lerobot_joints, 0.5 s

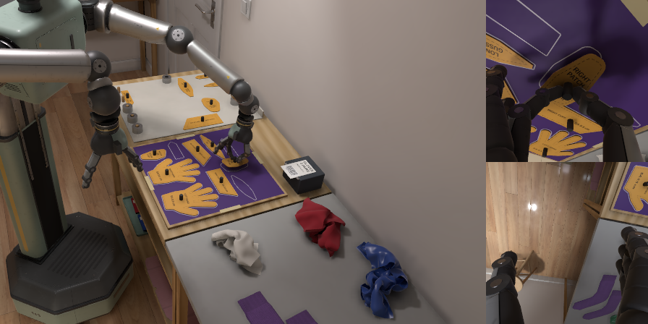R joints 138 47 -131 111 -77 28 85, 491 -302 339, -1 0 -100, 50 87 0, 126, tips 0 -75 145, 23 74 147, 0 74 147, -23 74 147. L joints 87 12 -135 36 -55 43 -67, 678 245 56, -8 -15 -99, 97 -22 -5, 8, tips 0 14 145, 23 -79 145, 0 -11 146, -23 -78 145. Torso joints 793. Base. Camera 1064 -1123 1197, -19 75 -63, 94 32 10
{"right_j1.pos": 138.1, "right_j2.pos": 47.1, "right_j3.pos": -130.6, "right_j4.pos": 110.7, "right_j5.pos": -77.1, "right_j6.pos": 28.0, "right_j7.pos": 85.2, "right_grip.pos": 100, "right_thumb_x.pos": 0.0, "right_thumb_y.pos": -75.3, "right_thumb_z.pos": 145.1, "right_index_x.pos": 23.0, "right_index_y.pos": 73.6, "right_index_z.pos": 146.7, "right_middle_x.pos": 0.0, "right_middle_y.pos": 73.6, "right_middle_z.pos": 146.7, "right_ring_x.pos": -23.0, "right_ring_y.pos": 73.6, "right_ring_z.pos": 146.7, "left_j1.pos": 86.6, "left_j2.pos": 12.5, "left_j3.pos": -134.7, "left_j4.pos": 35.6, "left_j5.pos": -54.9, "left_j6.pos": 42.7, "left_j7.pos": -66.8, "left_grip.pos": 6, "left_thumb_x.pos": 0.0, "left_thumb_y.pos": 14.4, "left_thumb_z.pos": 144.7, "left_index_x.pos": 23.0, "left_index_y.pos": -79.5, "left_index_z.pos": 144.7, "left_middle_x.pos": 0.0, "left_middle_y.pos": -11.2, "left_middle_z.pos": 146.4, "left_ring_x.pos": -23.0, "left_ring_y.pos": -77.7, "left_ring_z.pos": 144.9, "t1.pos": 793.4, "forward.pos": 0.0, "left.pos": 0.0, "turn_left.pos": 0.0}

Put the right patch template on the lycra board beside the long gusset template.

{"right_j1.pos": 138.1, "right_j2.pos": 47.1, "right_j3.pos": -130.6, "right_j4.pos": 110.7, "right_j5.pos": -77.1, "right_j6.pos": 28.0, "right_j7.pos": 85.3, "right_grip.pos": 100, "right_thumb_x.pos": 0.0, "right_thumb_y.pos": -75.3, "right_thumb_z.pos": 145.1, "right_index_x.pos": 23.0, "right_index_y.pos": 73.6, "right_index_z.pos": 146.8, "right_middle_x.pos": 0.0, "right_middle_y.pos": 73.6, "right_middle_z.pos": 146.8, "right_ring_x.pos": -23.0, "right_ring_y.pos": 73.6, "right_ring_z.pos": 146.8, "left_j1.pos": 84.4, "left_j2.pos": 11.8, "left_j3.pos": -135.3, "left_j4.pos": 33.8, "left_j5.pos": -53.3, "left_j6.pos": 42.8, "left_j7.pos": -66.5, "left_grip.pos": 0, "left_thumb_x.pos": 0.0, "left_thumb_y.pos": 1.8, "left_thumb_z.pos": 139.7, "left_index_x.pos": 23.0, "left_index_y.pos": -79.9, "left_index_z.pos": 144.5, "left_middle_x.pos": 0.0, "left_middle_y.pos": 7.8, "left_middle_z.pos": 137.4, "left_ring_x.pos": -23.0, "left_ring_y.pos": -78.1, "left_ring_z.pos": 144.7, "t1.pos": 793.4, "forward.pos": 0.0, "left.pos": 0.0, "turn_left.pos": 0.0}
